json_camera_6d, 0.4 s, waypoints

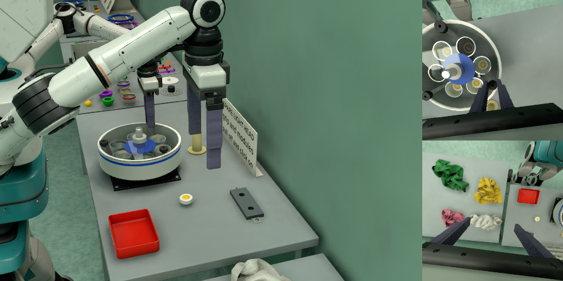R -14 7 972, 0 88 47, -27 -45 85, 128. L -202 -64 1708, 0 88 47, -28 -45 85, 24. Camera 866, 0 -88 -47
{"right": {"position": [-0.014, 0.007, 0.972], "rotation": [-0.964, 0.126, -0.236, -0.267, -0.453, 0.850], "gripper": 0.128}, "left": {"position": [-0.202, -0.064, 1.708], "rotation": [-0.959, 0.135, -0.250, -0.284, -0.450, 0.847], "gripper": 0.024}}

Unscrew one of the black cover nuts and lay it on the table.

{"right": {"position": [-0.014, 0.007, 0.972], "rotation": [-0.964, 0.126, -0.236, -0.268, -0.453, 0.850], "gripper": 0.128}, "left": {"position": [-0.202, -0.064, 1.708], "rotation": [-0.399, 0.433, -0.808, -0.917, -0.187, 0.352], "gripper": 0.014}}
